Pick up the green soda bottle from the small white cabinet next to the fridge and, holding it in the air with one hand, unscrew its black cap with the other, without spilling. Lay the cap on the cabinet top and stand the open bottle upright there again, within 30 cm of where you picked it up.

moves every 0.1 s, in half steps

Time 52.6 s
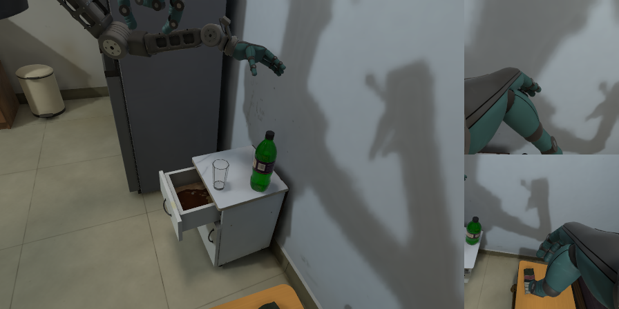C537 R467526373500600500600500496043t515517624i524575626m506576625r490541566e406529307 L537574464549541423416501446096t515512623i521394624m504394625r487393622e404571502

R500554500e496548499 L500552500e498544500
R500550500e498546500 L500550500e498544500
R500542500e500542500 L500544500e500544500
R500542500e500542500 L500544500e500544500
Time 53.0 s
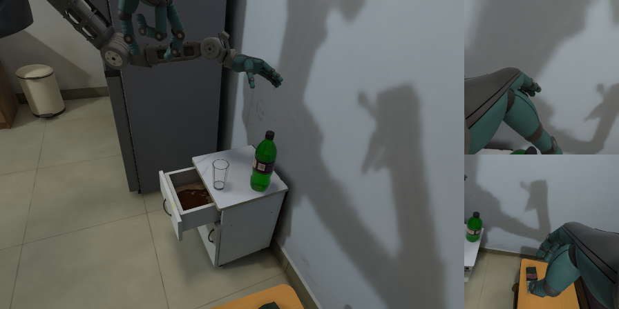C537 R467537373500600500600500496043t515517624i524575626m506576625r490541566e406539307 L537585464549541423416500446096t515512623i521394624m504394625r487393622e404580502

R500544500e500544500 L500544500e500544500
R500544500e500544500 L500544500e500544500
R500544500e500544500 L500544500e500544500
R500542500e500542500 L500542500e500544500
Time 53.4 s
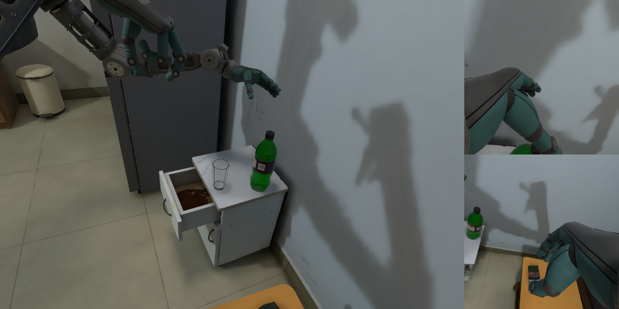C537 R467546373500600500600500496043t515517624i524575626m506576625r490541566e406548307 L537594464549541423416501446096t515512623i521394624m504394625r487393622e404590502

R500542500e500544500 L500542500e500544500
R500544500e500544500 L500544500e500544500
R500544500e500544500 L500544500e500544500
R500544500e500544500 L500544500e500544500
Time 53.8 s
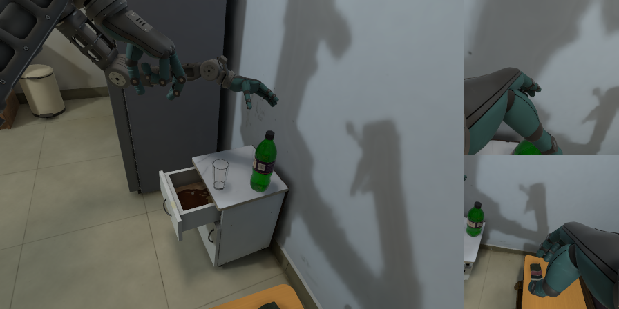C537 R467556373500600500600500496043t515517624i524575626m506576625r490541566e406557307 L537604464549541423416500446096t515512623i521394624m504394625r487393622e404599502

R500542500e500544500 L500542500e500544500
R500544500e500544500 L500544500e500544500
R500542500e500544500 L500542500e500544500
R500544500e500544500 L500544500e500544500
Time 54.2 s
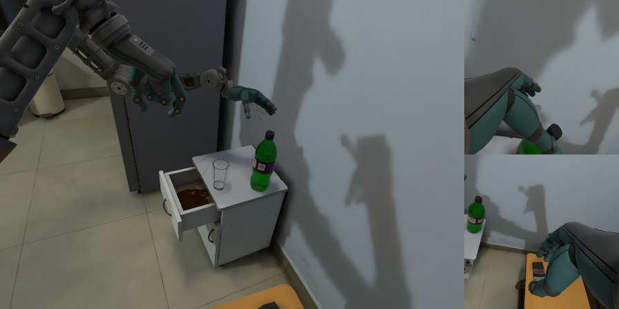C537 R467565373500600500600500496043t515517624i524575626m506576625r490541566e406567307 L537613464549541423416500446096t515512623i521394624m504394625r487393622e404609502

R500544500e500544500 L500544500e500544500
R500542500e500544500 L500542500e500544500
R500542500e500544500 L500542500e500544500
R500542500e500544500 L500542500e500544500
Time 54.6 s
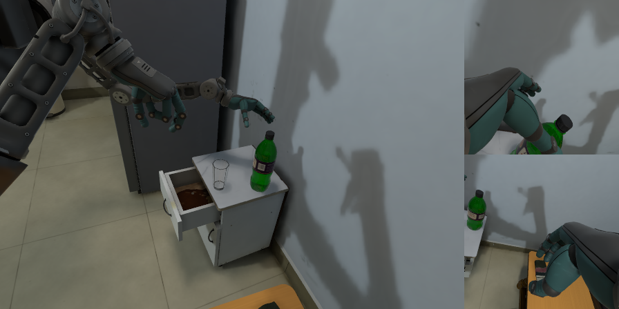C537 R467574373500600500600500496043t515517624i524575626m506576625r490541566e406576307 L537622464549541423416500446096t515512623i521394624m504394625r487393622e404618502

R500546500e500544500 L500546500e500544500
R500544500e500544500 L500544500e500544500
R500544500e500544500 L500544500e500544500
R500544500e500544500 L500544500e500544500
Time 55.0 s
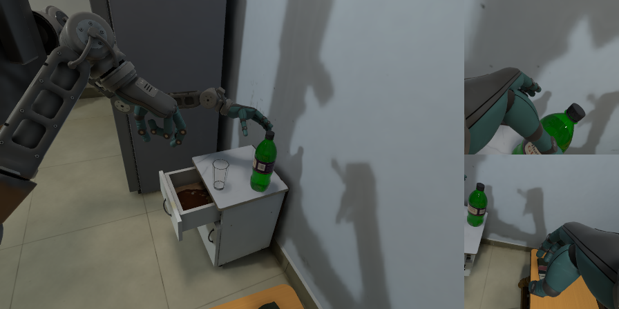C537 R467584373500600500600500496043t515517624i524575626m506576625r490541566e406585307 L537632464549541423416500446096t515512623i521394624m504394625r487393622e404627502

R500544500e500544500 L500542500e500544500
R500544500e500544500 L500544500e500544500
R500544500e500544500 L500544500e500544500
R500540500e502542500 L500542500e500544500
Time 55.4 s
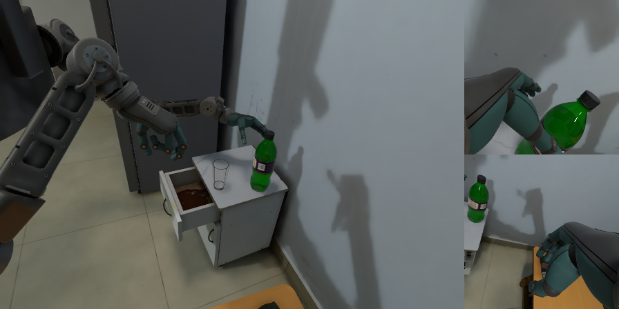C537 R467593373500600500600500496043t515517624i524575626m506576625r490541566e406595307 L537641464549541423416500446096t515512623i521394624m504394625r487393622e404637502

R500534500e504540503 L500534500e502542500
R500526500e505532503 L500526500e502536500
R500518500e504522501 L500518500e502524500
R500512500e500512500 L500512500e500512500
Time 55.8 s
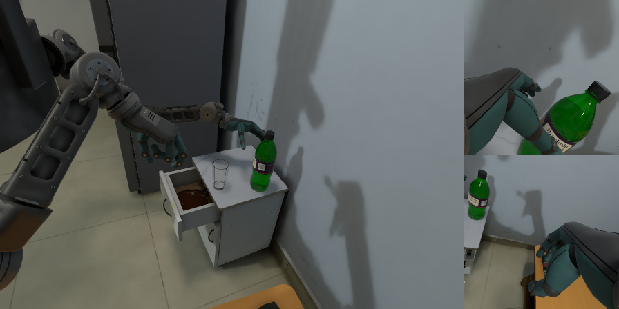C537 R467598373500600500600500496043t515517624i524575626m506576625r490541566e406602308 L537646464549541423416501446096t515512623i521394624m504394625r487393622e404644502

hold
hold
hold
L509510484
L519518467e517490485
